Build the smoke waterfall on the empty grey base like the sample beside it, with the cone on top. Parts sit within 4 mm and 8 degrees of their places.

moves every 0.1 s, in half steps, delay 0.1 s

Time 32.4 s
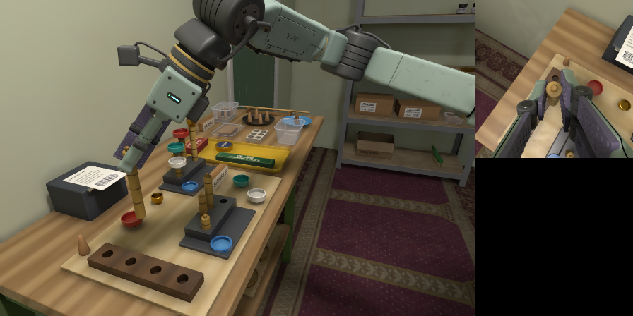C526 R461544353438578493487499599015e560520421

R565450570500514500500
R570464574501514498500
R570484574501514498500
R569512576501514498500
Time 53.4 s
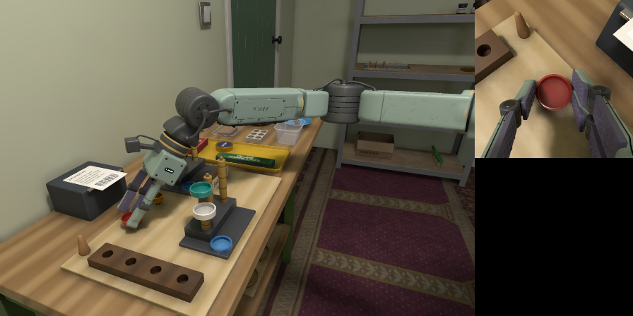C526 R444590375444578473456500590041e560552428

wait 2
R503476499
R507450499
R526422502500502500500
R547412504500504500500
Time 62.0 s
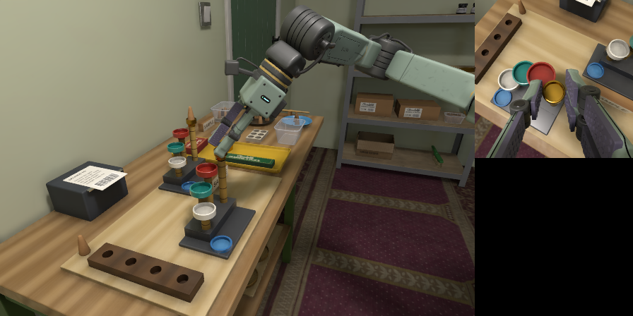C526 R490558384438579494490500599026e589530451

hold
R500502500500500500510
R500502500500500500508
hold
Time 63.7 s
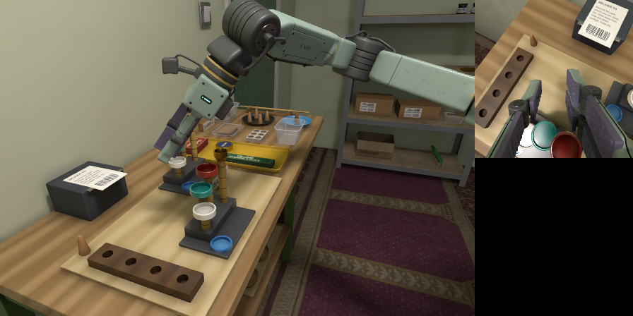C526 R462556370439579494490500599028e566528432

R406538456
R407542457
R409550458
R414554458
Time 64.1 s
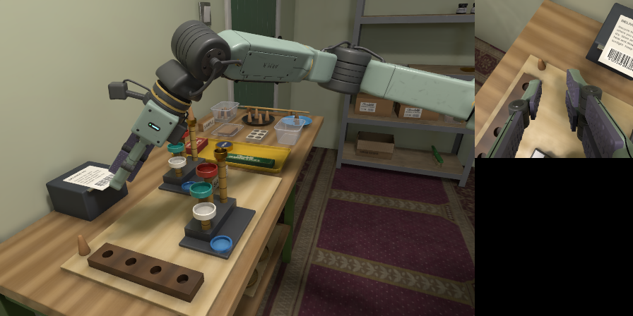C526 R443564362439579493490500599028e554532416

R423560462
R433562468
R455558479
R476544490
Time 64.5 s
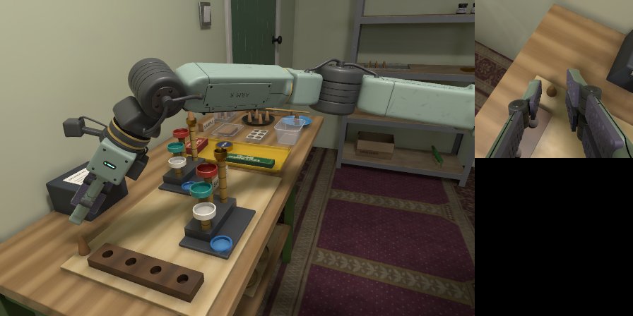C526 R430576355439579493490500599028e547539401

R490526497
hold
hold
hold
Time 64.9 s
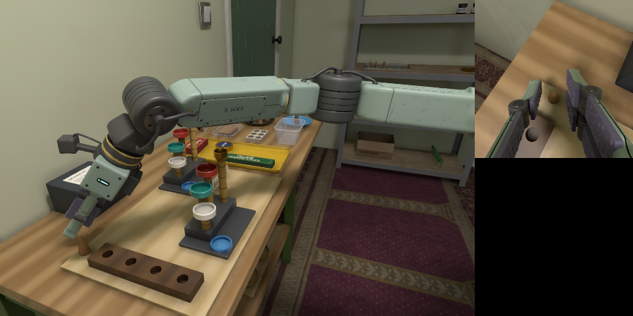C526 R428579355438579494490500599028e546540400

R500516500
R500532500
R500540500
R499534502
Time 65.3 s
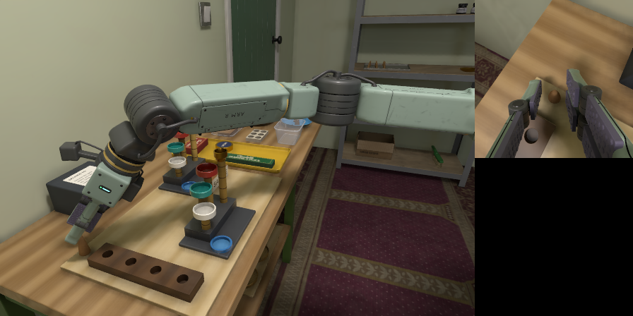C526 R428585354438579494490500599028e546543400

R499522502
R500514500
hold
hold
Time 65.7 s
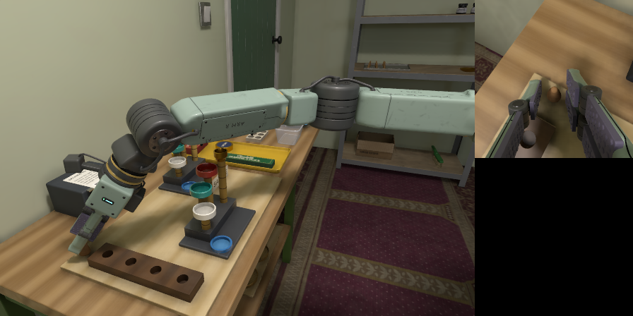C526 R428588354438578494490500599028e546544400

R502500501500500500482
hold
hold
hold
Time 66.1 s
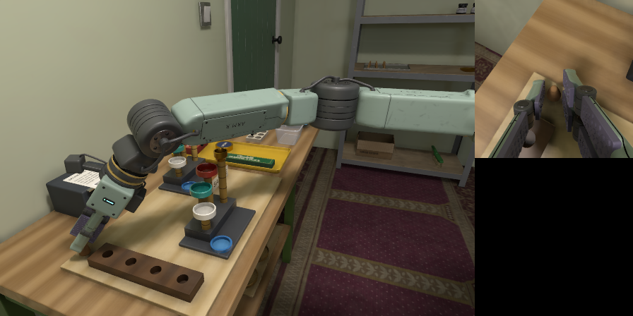C526 R428588355438578494490500599012e546544401

hold
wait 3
R502478501
R505454503
R521426511
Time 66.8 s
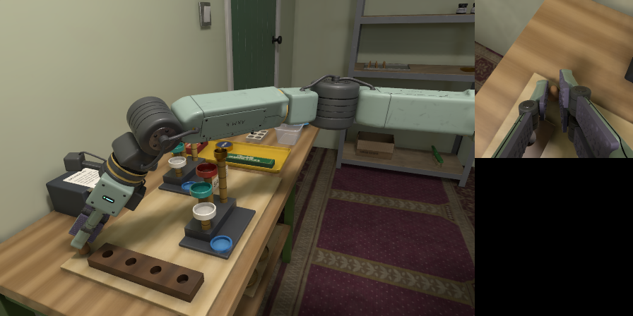C526 R429584355438578494490500599012e546542401

R540416518
R558416528
R569426531
R577438538
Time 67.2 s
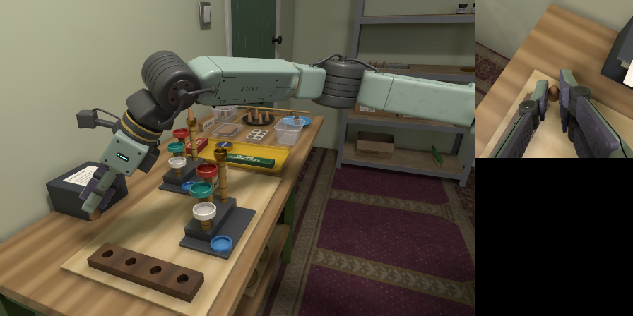C526 R439568360438578494490500599012e552534413

R583442540
R586448542
R591452542
R593458543e559480569
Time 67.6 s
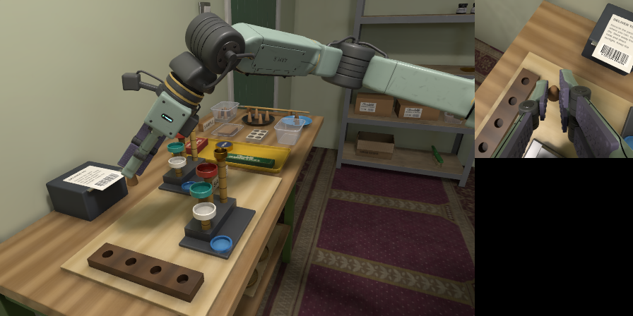C526 R457556368438578494490500599012e563527429

R593464543e561488565
R594468544
R594474544
R594482544
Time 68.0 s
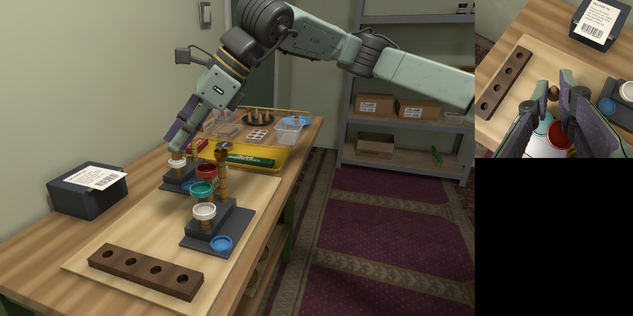C526 R476549377438578494490500599012e577525442

R586492542
R567506532
R540516518
R519514507
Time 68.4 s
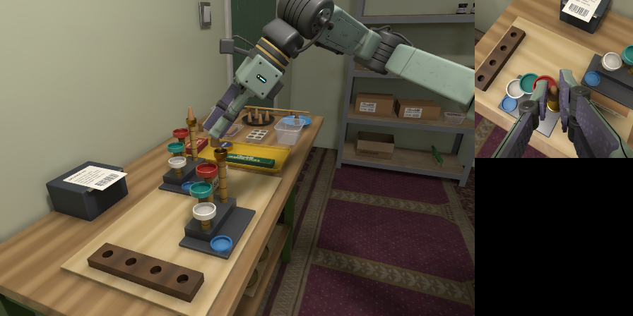C526 R490550383438578494490500599012e588526450

R505506503
hold
hold
R500502500
R500506500
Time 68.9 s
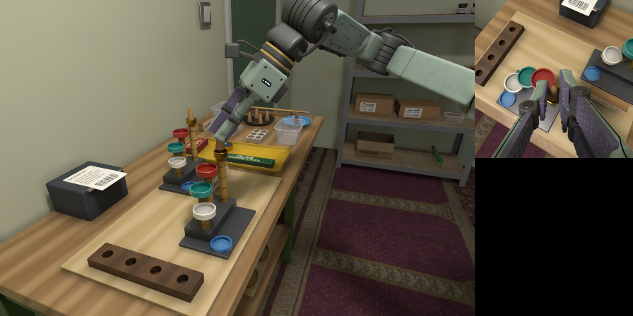C526 R491551383438578494490500599012e589526451

R500510500
R499510502
R500510500
R500510500
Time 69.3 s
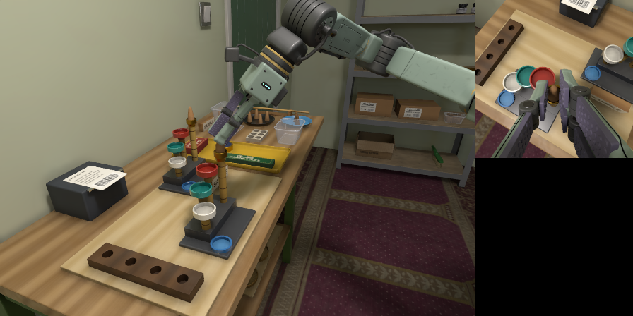C526 R490553384438578494490500599012e589527451

R500510500
hold
R500502500500500500512
R500500500
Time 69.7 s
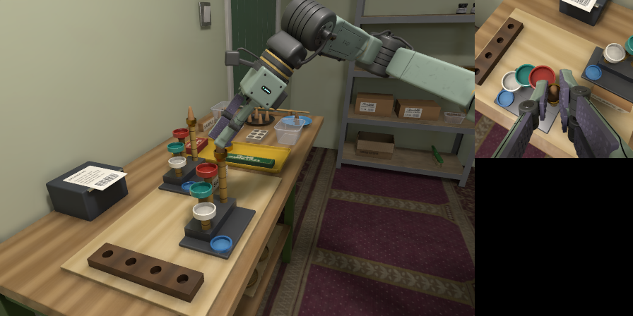C526 R491554384438579494490500599014e589528451

hold
hold
hold
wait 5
R500482500
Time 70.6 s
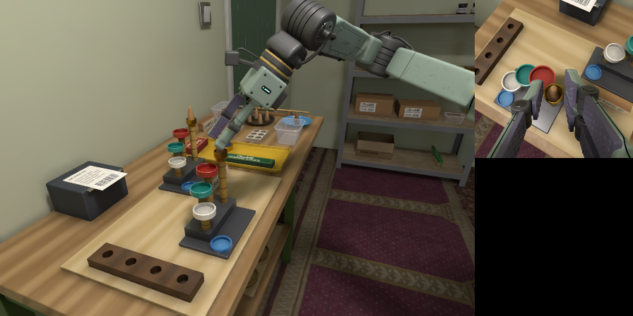C526 R490554384438579494490500599024e589528451

R500460500
R505442498
R516436499500500500540
R545440501500500500540
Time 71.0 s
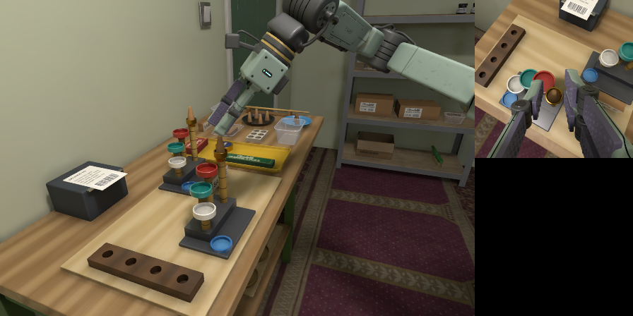C526 R492544383438579494490500599025e589523450

R572448504500500500540
R590464504500500500540
R591478502
R576492501
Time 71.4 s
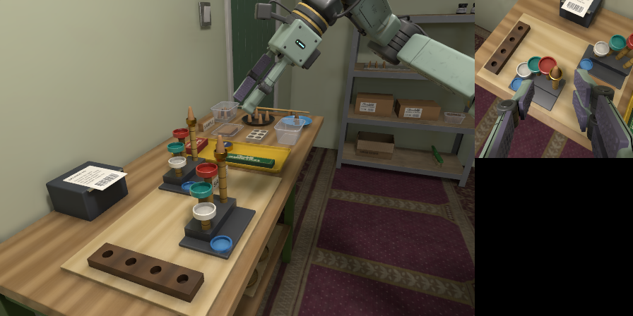C526 R508535384438578494490500599054e599519454

R554498501
R527502500
hold
hold
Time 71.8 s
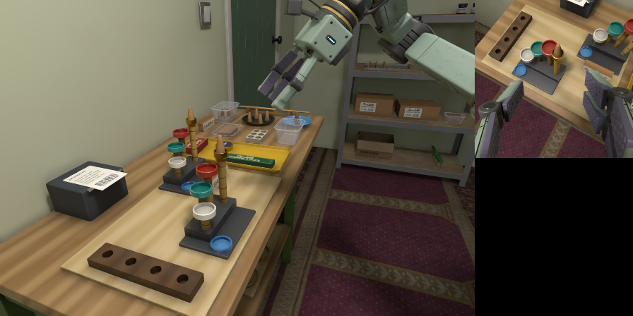C526 R515535384438578494490500599069e604519456

hold
R500500500
hold
hold
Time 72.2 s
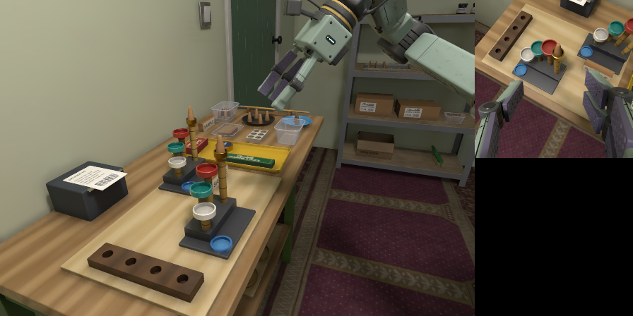C526 R515535384438578494490500599069e604519456

hold
hold
hold
hold
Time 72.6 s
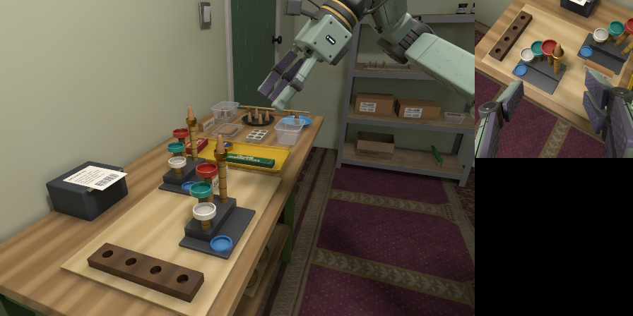C526 R515535384438578494490500599069e604519455

done
